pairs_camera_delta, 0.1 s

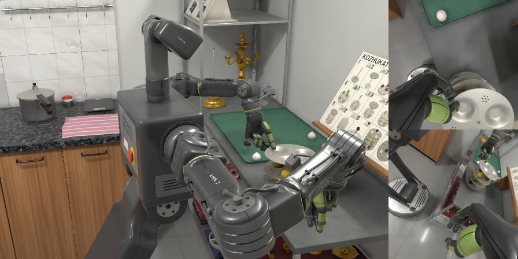R 282 217 999, 3 99 15, -9 -15 98, 18, tips 15 31 124, 23 63 126, 6 63 125, -10 40 66, -21 39 60. L 274 63 1517, 50 73 -46, 22 -62 -75, 0, tips 17 -44 122, 23 -57 125, 8 -55 124, -11 -43 55, -22 -42 51. Base. Camera 800, -1 -93 -37

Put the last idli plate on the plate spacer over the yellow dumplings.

R: grip=-1 thumb thumb_x=+0 thumb_y=+1 thumb_z=+0 middle middle_x=+0 middle_y=+0 middle_z=+0 ring ring_x=+0 ring_y=+0 ring_z=+0 little little_x=+0 little_y=+0 little_z=+0 | L: position x=-2 y=+1 z=-2 rotation rx=-0.2 ry=+0.1 rz=-0.2 thumb thumb_x=+1 thumb_y=-22 thumb_z=-12 index index_x=-2 index_y=+10 index_z=-4 middle middle_x=-3 middle_y=+13 middle_z=-7 ring ring_x=+0 ring_y=+1 ring_z=+0 little little_x=+1 little_y=+0 little_z=+0 | base forward=+0 left=+0 turn_left=+0.0
